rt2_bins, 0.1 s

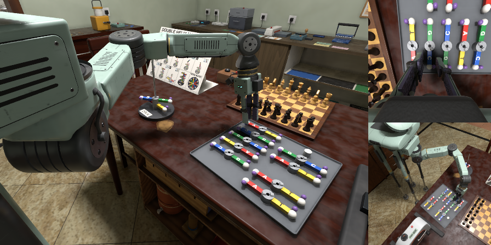R 747 -185 79, -8 -24 -97, -95 31 0, 29. Base. Camera 107 -290 461, 72 42 -56, 51 -86 1

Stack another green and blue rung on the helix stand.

0 128 128 126 128 128 128 193 128 128 128
